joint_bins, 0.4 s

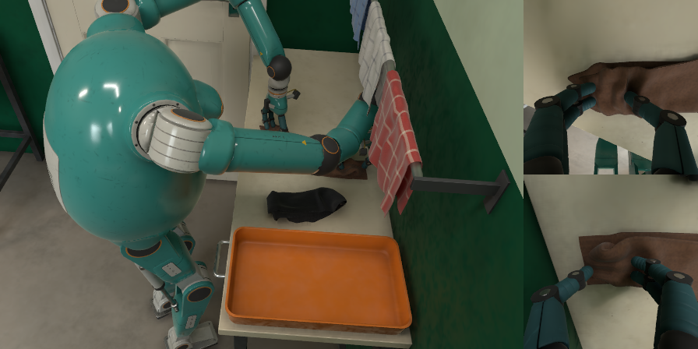R joints 72 24 -53 50 -117 86 64, 583 -124 800, 0 1 -100, -88 48 0, 53, tips 0 -34 145, 12 36 146, -12 36 146. L joints 104 40 -119 99 -84 46 -13, 430 110 800, 0 -1 -100, 4 -100 1, 40, tips 0 28 144, 12 -29 146, -12 -29 146. Torso joints 481. Base. Camera -131 -856 1760, 33 61 -72, 90 -44 4

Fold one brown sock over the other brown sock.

128 128 128 128 128 128 128 60 128 135 127 128 122 127 128 122 127 128 128 128 128 128 128 128 62 128 128 129 128 129 128 128 129 129 128 128 128 128
